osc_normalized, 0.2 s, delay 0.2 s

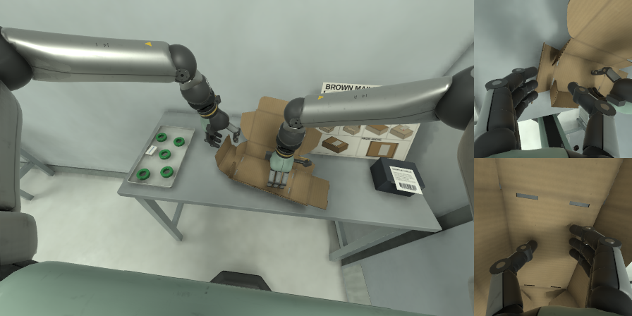R 532 -94 22, 0 3 -100, -100 6 0, 52, tips 0 -35 146, 23 35 147, 0 34 148, -23 35 147. L 589 102 144, 18 -27 -95, -9 -96 26, 49, tips 0 34 145, 23 -33 147, 0 -33 147, -23 -33 147. Base. Camera 131 10 619, 62 7 -78, 12 -99 0

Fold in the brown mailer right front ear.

[-0.006, -0.002, 0.100, 0.000, 0.000, 0.000, -1.00, 0.000, -0.012, -0.006, 0.000, 0.020, -0.005, 0.000, 0.017, -0.006, 0.000, 0.021, -0.005, -0.025, -0.100, 0.004, 0.018, 0.090, 0.335, 0.21, 0.000, 0.000, 0.000, 0.000, 0.000, 0.000, 0.000, 0.000, 0.000, 0.000, 0.000, 0.000, 0.000, 0.000, 0.000]
